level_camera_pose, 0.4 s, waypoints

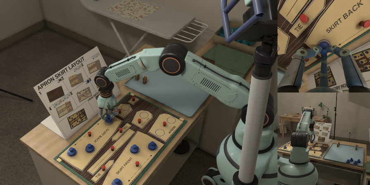R -151 1074 1018, 0 100 0, -96 1 29, 10, tips 0 -13 146, 12 7 146, -10 7 147. Base. Camera 1126, 0 67 74, 100 0 0
R462768505500600500404501529010t500500500i500500500m500500500 B500500500

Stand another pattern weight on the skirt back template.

R462771505500600500404500529000t500516491i481490489m522488486
